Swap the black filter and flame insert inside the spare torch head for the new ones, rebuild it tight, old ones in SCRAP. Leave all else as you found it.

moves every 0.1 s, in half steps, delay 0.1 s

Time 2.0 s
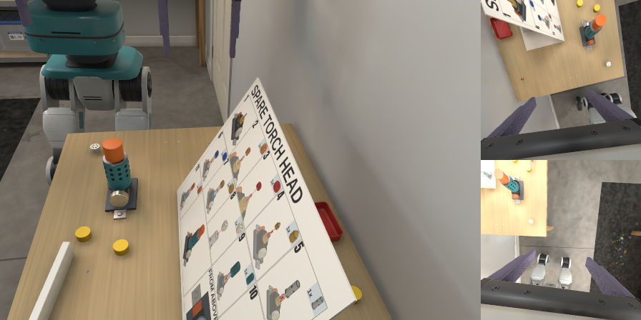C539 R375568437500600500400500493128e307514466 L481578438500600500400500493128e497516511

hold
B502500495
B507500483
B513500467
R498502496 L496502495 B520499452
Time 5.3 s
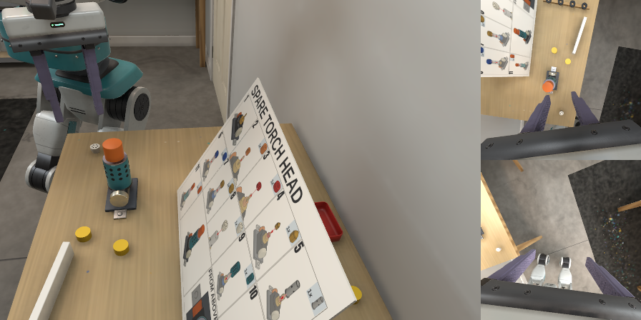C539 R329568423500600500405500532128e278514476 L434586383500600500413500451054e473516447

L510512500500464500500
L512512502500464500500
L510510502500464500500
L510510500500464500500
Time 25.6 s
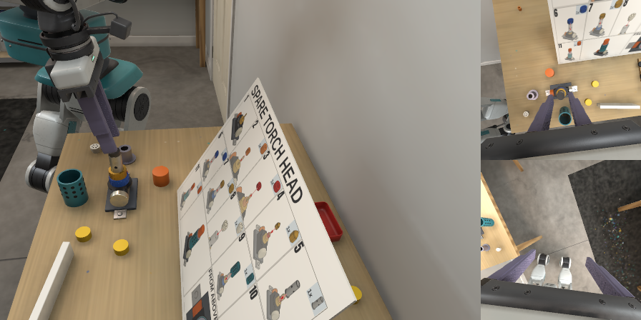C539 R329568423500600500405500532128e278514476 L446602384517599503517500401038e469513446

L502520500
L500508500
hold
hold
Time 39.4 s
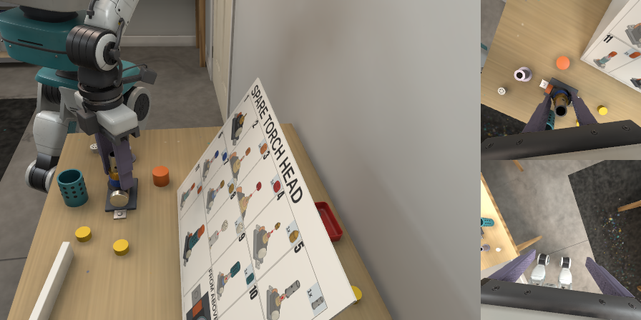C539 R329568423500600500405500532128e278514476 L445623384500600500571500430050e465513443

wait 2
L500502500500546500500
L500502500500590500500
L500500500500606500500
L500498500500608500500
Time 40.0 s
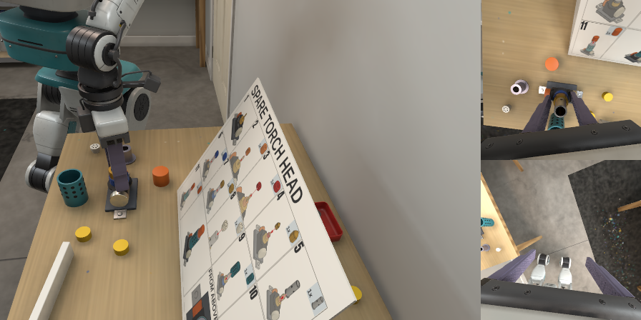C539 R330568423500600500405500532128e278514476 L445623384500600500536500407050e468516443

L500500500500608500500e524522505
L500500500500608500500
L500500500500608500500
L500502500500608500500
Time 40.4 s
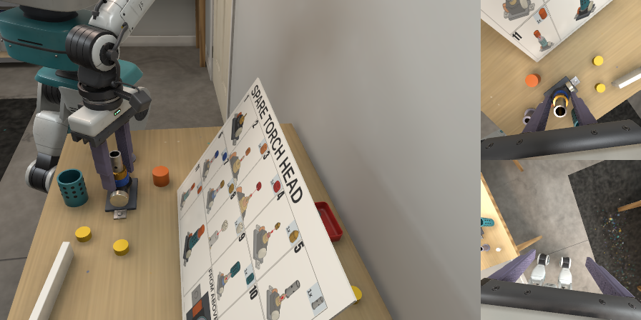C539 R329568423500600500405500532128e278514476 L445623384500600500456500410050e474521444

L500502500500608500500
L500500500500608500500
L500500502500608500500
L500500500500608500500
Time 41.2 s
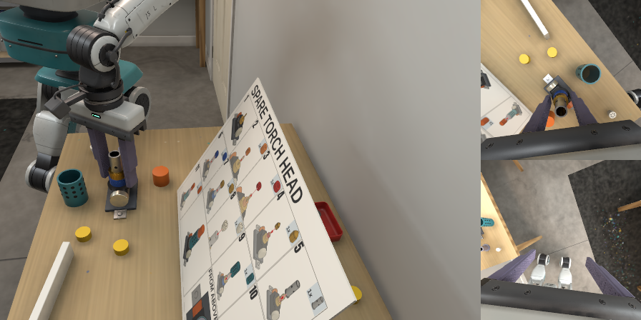C539 R329568423500600500405500532128e278514476 L445623384500600500413500549050e480530446

L500500500500608500500
L500500500500608500500
L500500500500608500500
L500500500500608500500
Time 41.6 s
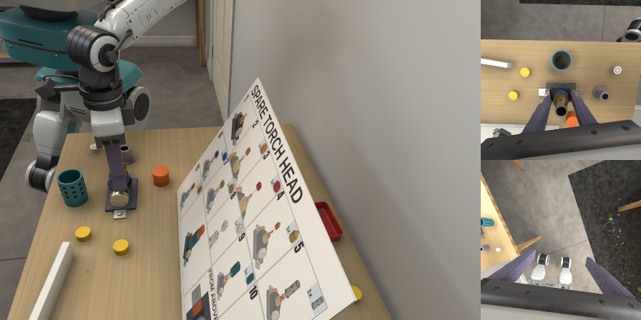C539 R329568423500600500405500532128e278514476 L445623384500600500476500597050e482533446

L500500500498608500500
L500500500498608500500
L500500500500608500500
L500500500500608500500
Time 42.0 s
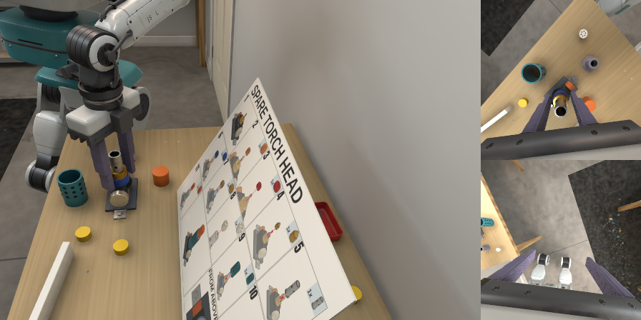C539 R329568423500600500405500532128e278514476 L445623384500600500546500589050e483535446

L500500500500606500500
L500500500500608500500
L500500498500608500500
L500500500500600500460
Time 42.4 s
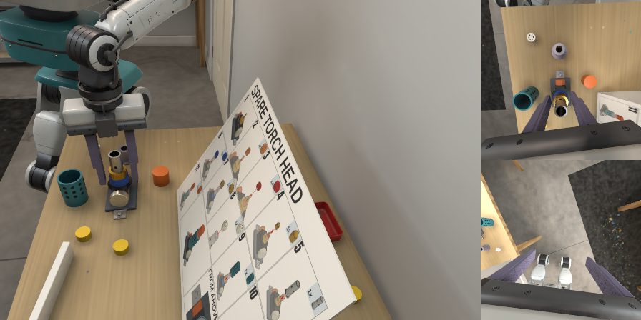C539 R329568423500600500405500532128e278514476 L445623384500600500596500528050e483536446

L500500500500566500460
L500500500500528500460
hold
L500500500500502500490
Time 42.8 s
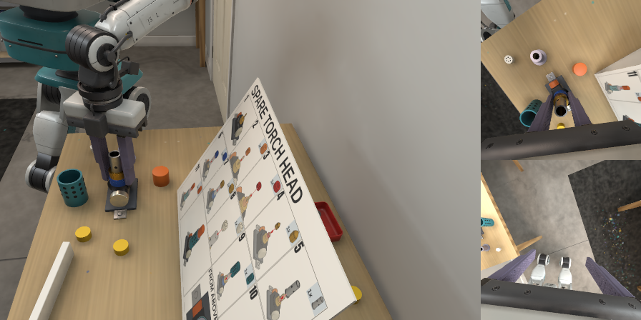C539 R329568423500600500405500532128e278514476 L445623384500600500597500478037e483537446

L500500500500500500490
L500500500500500500490
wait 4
L500500500500454500500
L500500500500408500500
L500500500500390500500
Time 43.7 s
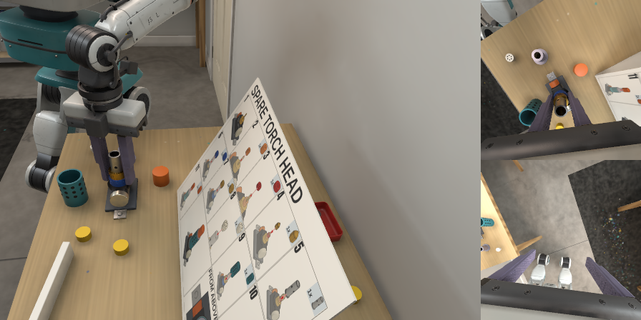C539 R329568423500600500405500532128e278514476 L445623384500600500600500490037e483536446

L500500500500390500500
L500500500500390500500
L500500500500390500500e500500500
L500500500500390500500
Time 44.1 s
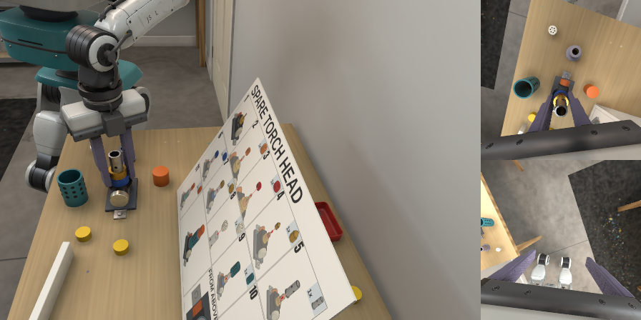C539 R329568423500600500405500532128e278514476 L445623384500600500575500567037e482534446

L500500500500390500500
L500500500500390500500
L500500500500390500500
L500500500500390500500
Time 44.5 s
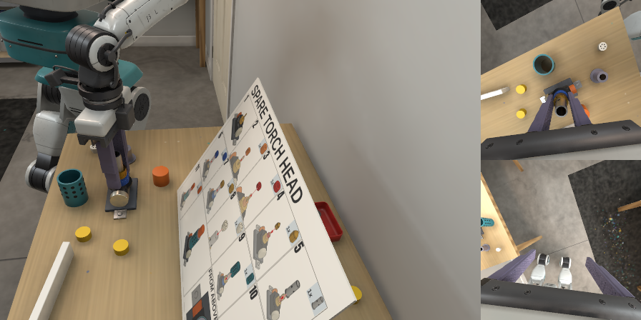C539 R329568423500600500405500532128e278514476 L445623384500600500501500600037e482533446

L500500500500390500500
L500500500500390500500
L500500500500390500500
L500500500500390500500
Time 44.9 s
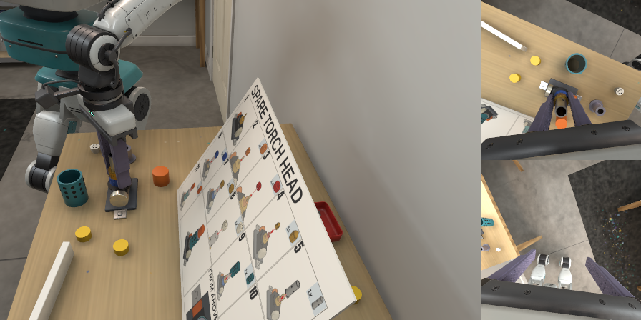C539 R329568423500600500405500532128e278514476 L445623384500600500427500569037e481531446

L500500500500390500500
L500500500500390500500
L500500500500390500500
L500500500500390500500
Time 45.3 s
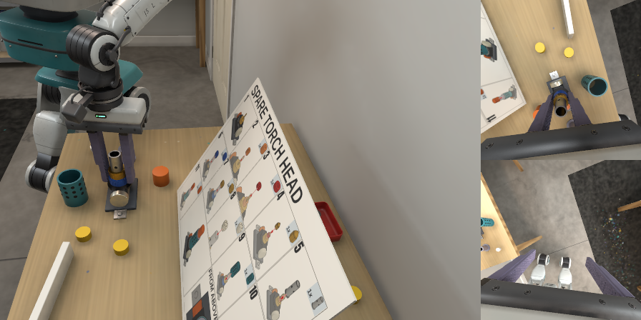C539 R329568423500600500405500532128e278514476 L445623384500600500400500493037e479527445

L500500500500390500500
L500500500500390500500
L500500500500390500500
L500500500500390500500e476472495
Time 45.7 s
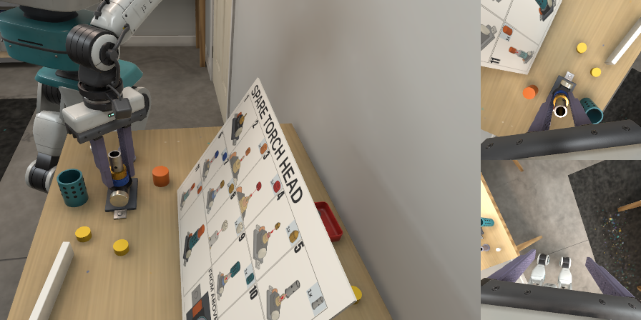C539 R329568423500600500405500532128e278514476 L445623384500600500438500422037e476524445

L500500500500390500500
L500500500500390500500
L500500500500390500500
L500500500500390500500
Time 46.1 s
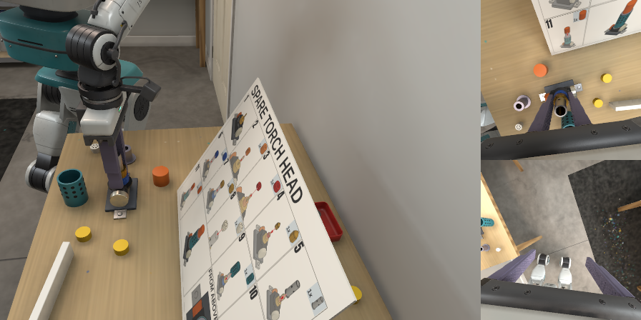C539 R329568423500600500405500532128e278514476 L445623384500600500516500401037e471518444

L500500500500396500513e467472493
L500500500500432500500
L500500500500472500500
hold
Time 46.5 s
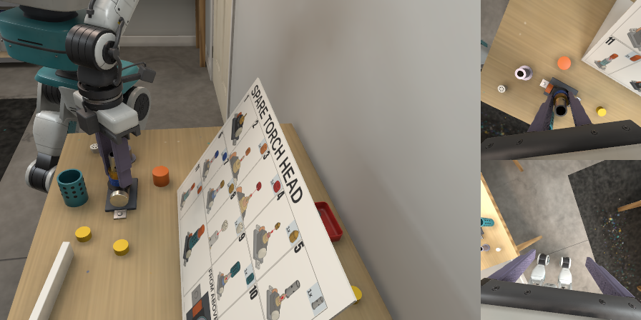C539 R329568423500600500405500532128e278514476 L445623384500600500576500435048e465513443

hold
hold
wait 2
L500500500500546500500
L500500500500592500500
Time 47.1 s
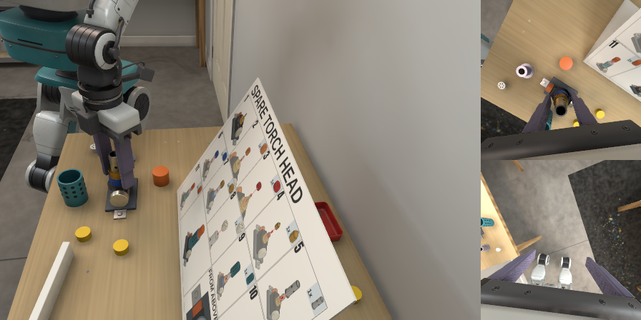C539 R329568423500600500405500532128e278514476 L445623384500600500578500437050e465513443

L500500500500608500500
L500500500500610500500
L500500500500610500500e522524502
L500500500500610500500
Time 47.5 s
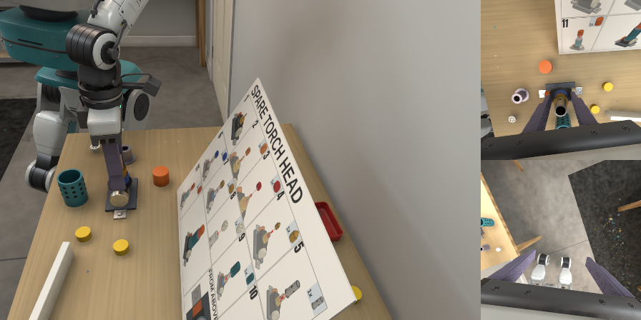C539 R329568423500600500405500532128e277514476 L445623384500600500514500401050e472519444

L500500500500610500500
L500502500500610500500
L500502500500610500500
L500500500500610500500
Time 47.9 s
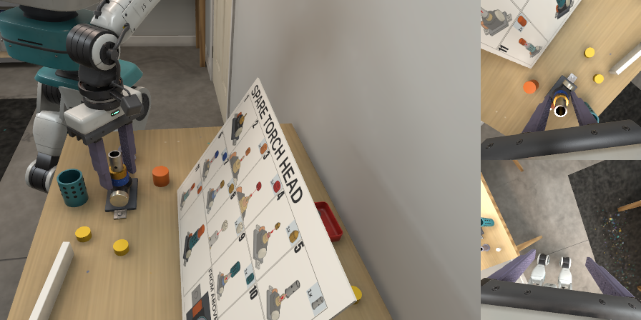C539 R329568423500600500405500532128e277514476 L445623384500600500436500423050e477524445

L500500500500610500500
L500500500500610500500
L500500500500610500500
L500500500500610498500
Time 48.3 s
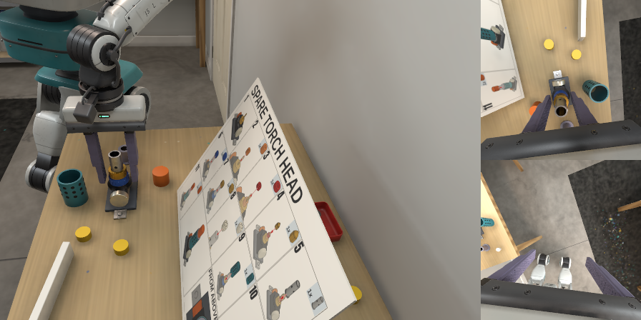C539 R329568423500600500405500532128e277514476 L445623384499600500401499485050e480528446

L500500500500610500500
L500500500500610500500
L500500500500610500500
L498500500500610500500
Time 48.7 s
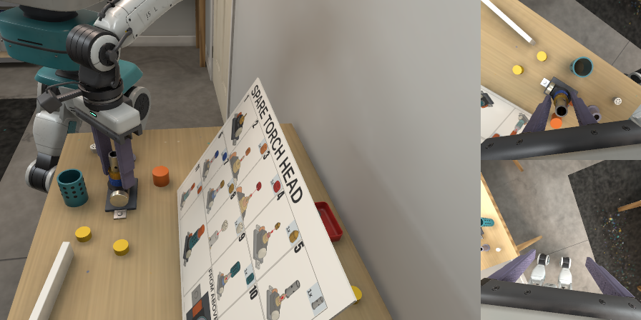C539 R329568423500600500405500532128e277514476 L445623384500600500429500570050e481531446

L500500500500610500500
L502500502500610500500
L500500500500610500500
L500500500500610500500
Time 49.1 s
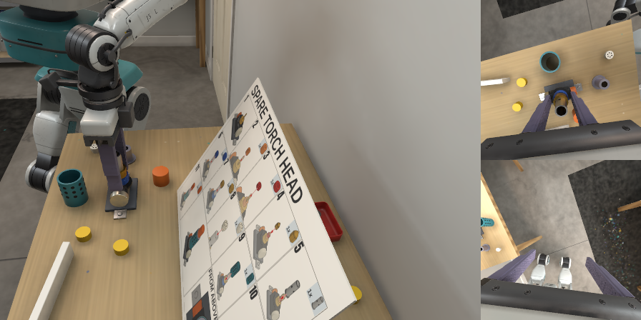C539 R329568423500600500405500532128e278514476 L445623384500600501504499600050e482534446

L500500500500610500500
L500500500500610500500
L500500500500610502500
L500500500500610502500
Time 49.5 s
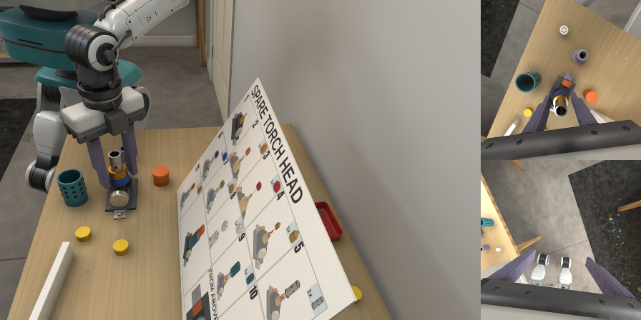C539 R329568423500600500405500532128e278514476 L445623384501600500577499564050e483535446

L500500500500610500500
L498500500500604500460
L500500500500568500460
L502500500500528500460
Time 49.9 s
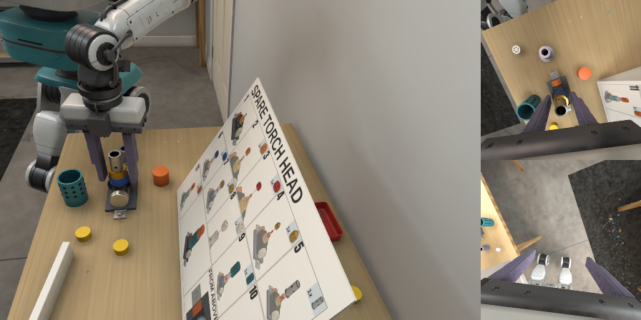C539 R329568423500600500405500532128e278514476 L445623384500600500599500488050e483536446

L500500500
L498500500500500500460
L500500500500500500490
L500500500500500500490
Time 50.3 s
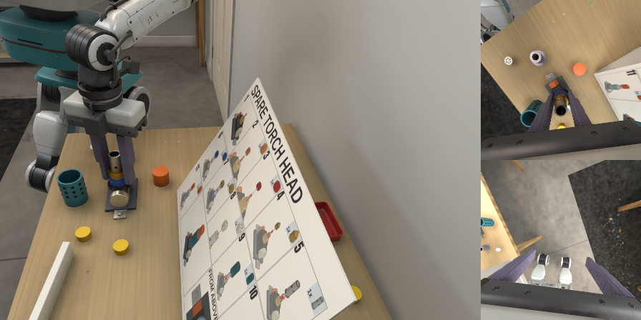C539 R329568423500600500405500532128e278514476 L445623384500600500597500476037e483537446

L500500500500500500490
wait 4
L500500500500454500500
L500500500500408500500
L500500500500390500500
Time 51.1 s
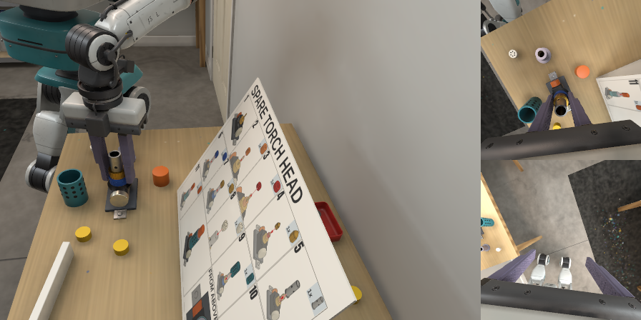C539 R329568423500600500405500532128e278514476 L445623384500600500600500499037e483536446

L500500500500390500500
L500500500500390500500e500496502
L500500500500390500500
L500500500500390500500
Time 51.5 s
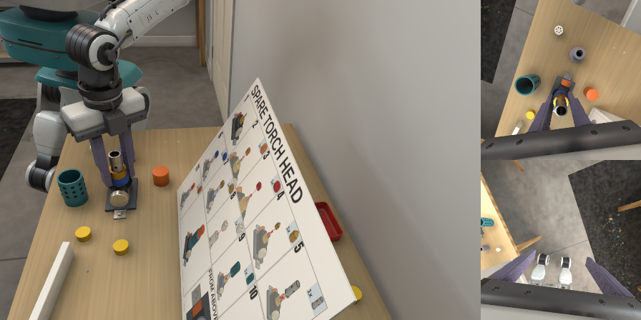C539 R329568423500600500405500532128e278514476 L445623384500600500568500573037e483535446

L500500500500390500500
L500500500500390500500
L500500500500390500500
L500500500500390500500
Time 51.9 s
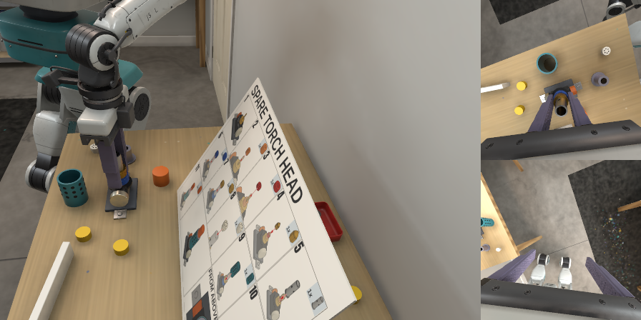C539 R329568423500600500405500532128e278514476 L445623384500600500492500600037e482533446

L500500500500390500500
L500500500500390500500e496494499
L500500500500390500500
L500500500500390500500
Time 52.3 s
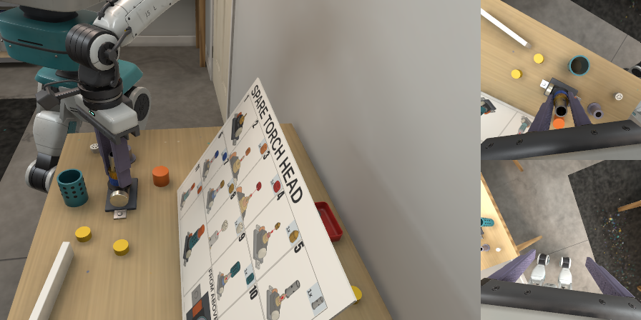C539 R329568423500600500405500532128e278514476 L445623384500600500428500569037e481531446

L500500500500390500500
L500500500500390500500
L500500502500390500500
L500500502500390500500
